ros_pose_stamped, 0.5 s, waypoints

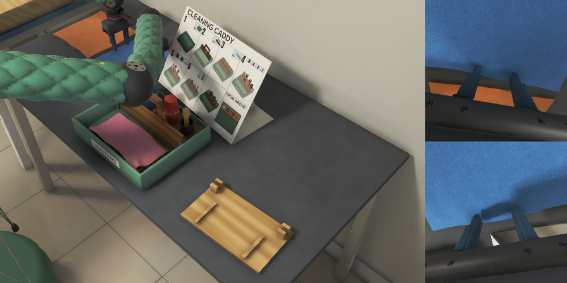R 883 -152 826, 0 0 -100, 100 -9 0, 51. L 901 69 826, 0 0 -100, -100 9 0, 48. Base. Camera -30 -1273 1929, 51 46 -72, 67 -74 0
right_pose: {position: {x: 0.8828, y: -0.1519, z: 0.8261}, orientation: {x: -0.739, y: -0.674, z: 0.003, w: 0.001}}
right_gripper: {position: 0.0507}
left_pose: {position: {x: 0.9007, y: 0.0689, z: 0.8259}, orientation: {x: -0.674, y: 0.739, z: 0.001, w: 0.001}}
left_gripper: {position: 0.0484}
base: {forward: 0.0000, left: 0.0000, turn_left: 0.000}

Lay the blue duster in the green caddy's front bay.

right_pose: {position: {x: 0.8822, y: -0.1527, z: 0.8135}, orientation: {x: -0.739, y: -0.674, z: 0.000, w: 0.000}}
right_gripper: {position: 0.0477}
left_pose: {position: {x: 0.9002, y: 0.0700, z: 0.8135}, orientation: {x: -0.674, y: 0.739, z: 0.000, w: 0.002}}
